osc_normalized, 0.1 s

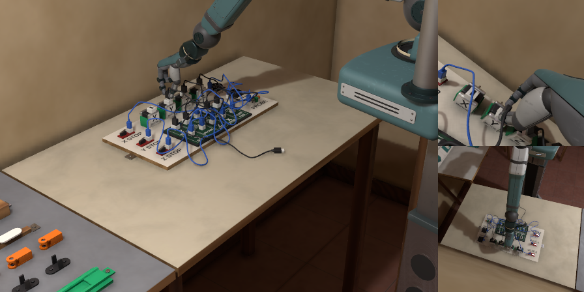R 749 190 91, 6 9 -99, 99 14 7, 4, tips 16 34 124, 16 61 125, 7 45 63. Base. Camera -654 1175 867, 67 -56 -49, -65 -76 -1

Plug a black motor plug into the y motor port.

[0.004, 0.000, -0.003, -0.001, 0.016, -0.006, 1.00, 0.000, 0.000, 0.000, 0.000, 0.000, 0.000, 0.000, 0.000, 0.000, 0.000, 0.000, 0.000]
